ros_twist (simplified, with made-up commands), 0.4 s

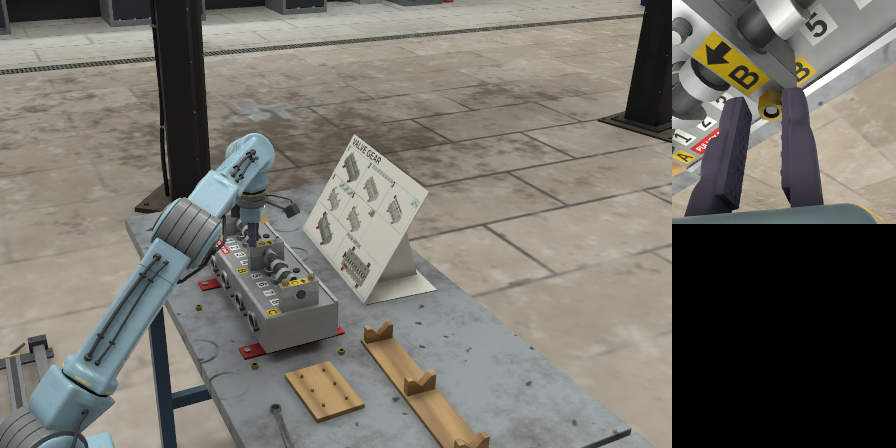R 546 372 184, -1 -1 -100, -49 -87 1, 20. Base. Camera 83 -1005 922, 39 81 -43, 90 -43 1

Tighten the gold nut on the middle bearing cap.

twist: {linear: {x: -0.002, y: 0.001, z: -0.001}, angular: {x: 0.00, y: 0.00, z: 0.01}}
gripper: {position: 0.000}
cmd_vel: {linear: {x: 0.000, y: 0.000}, angular: {z: 0.000}}
